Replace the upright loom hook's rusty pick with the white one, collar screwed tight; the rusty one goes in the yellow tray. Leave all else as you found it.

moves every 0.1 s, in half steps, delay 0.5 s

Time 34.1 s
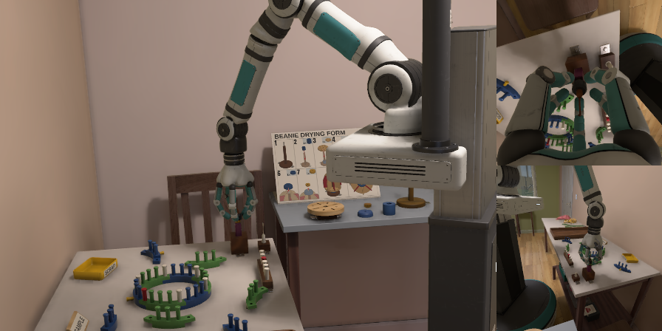C512 R485632696500600499528499404037t500473646i525492646m516521646r484521646l475492646e529483663

R501498501500604500500
R500498500500606500500
R501498499501606501500
R503498500501604501500
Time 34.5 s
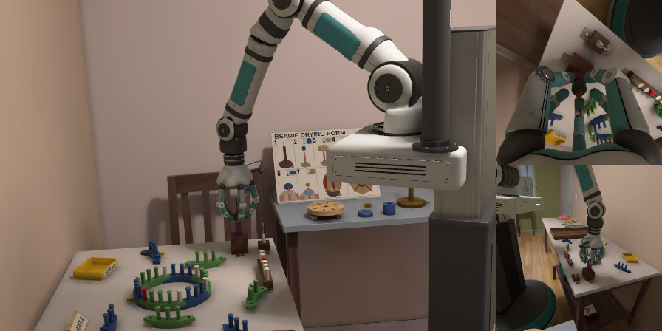C512 R485632696501600500452500412037t500473646i525492646m516521646r484521646l475492646e529483663

R503498500500604500500
R503498500500604500500
R501500499500604500500
R501498499499604501500
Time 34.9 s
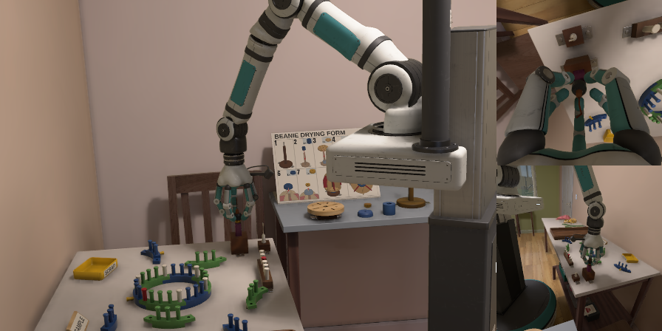C512 R485632696500600500404500472037t500473646i525492646m516521646r484521646l475492646e529483663

R501498501499606501500
R501498501500606500500
R503498500500604500500
R501498499500604500500
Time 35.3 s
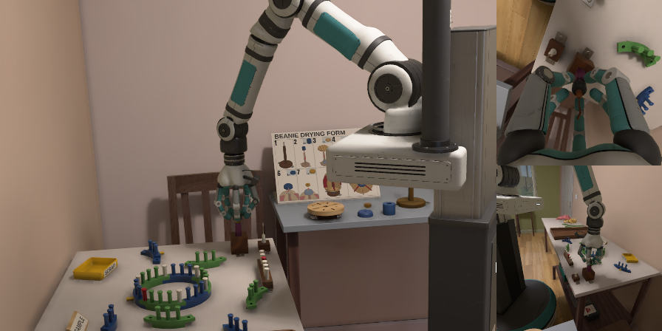C512 R485632696500600500412500548037t500473646i525492646m516521646r484521646l475492646e529483663

R503498500500604500500
R503500500500604500500
R503498500500606500500
R501498499500606500500
